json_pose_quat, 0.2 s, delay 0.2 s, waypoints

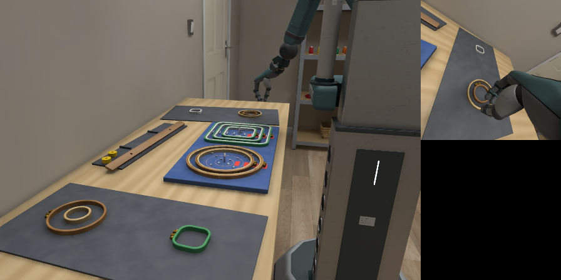R 279 389 95, -2 -3 -100, 52 85 -4, 13, tips 15 33 125, 21 61 125, 4 61 125. Base. Camera -1135 293 400, 92 22 -34, 23 -97 0
{"arm": {"position": [0.279, 0.389, 0.095], "rotation": [0.006, -0.272, -0.962, 0.017], "gripper": 0.013, "thumb": [0.015, 0.033, 0.125], "index": [0.021, 0.061, 0.125], "middle": [0.004, 0.061, 0.125]}, "base": [0.000, 0.000, 0.000]}

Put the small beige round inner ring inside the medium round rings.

{"arm": {"position": [0.282, 0.397, 0.048], "rotation": [0.002, -0.265, -0.964, 0.021]}, "base": [0.000, 0.000, 0.001]}
